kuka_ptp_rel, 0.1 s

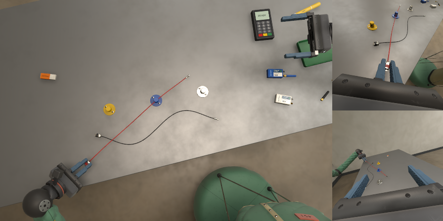R joints 73 43 -56 109 -53 42 -41, 741 -2 1105, 4 99 -13, 100 -3 4, 110. L joints -44 52 74 115 -64 90 -51, 393 710 908, 50 -58 -64, -76 -65 -1, 13. Torso joints 482. Camera 425 409 1951, 13 -1 -99, -9 -100 0

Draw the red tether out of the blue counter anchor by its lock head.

L: PTP_REL {A1 -0.15, A2 -0.92, A3 0.97, A4 -0.40, A5 0.20, A6 1.32, A7 -0.83}
L: GRIP(0.3)
